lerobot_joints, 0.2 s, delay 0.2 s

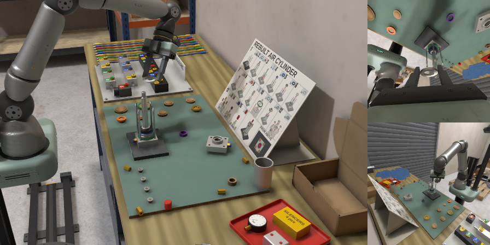R joints 2 25 12 85 -24 99 -32, 493 -22 1092, -39 -40 -83, 71 -70 0, 45. Torso joints 487. Base. Camera 242 -1351 1667, 23 84 -49, 96 -27 -1
{"j1.pos": 1.7, "j2.pos": 25.1, "j3.pos": 12.2, "j4.pos": 85.5, "j5.pos": -23.9, "j6.pos": 98.5, "j7.pos": -32.1, "grip.pos": 41, "t1.pos": 486.8, "forward.pos": 0.0, "left.pos": 0.0, "turn_left.pos": 0.0}

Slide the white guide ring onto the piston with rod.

{"j1.pos": 7.5, "j2.pos": 19.9, "j3.pos": 9.8, "j4.pos": 93.4, "j5.pos": -25.7, "j6.pos": 93.8, "j7.pos": -38.2, "grip.pos": 40, "t1.pos": 486.9, "forward.pos": 0.0, "left.pos": 0.0, "turn_left.pos": 0.0}
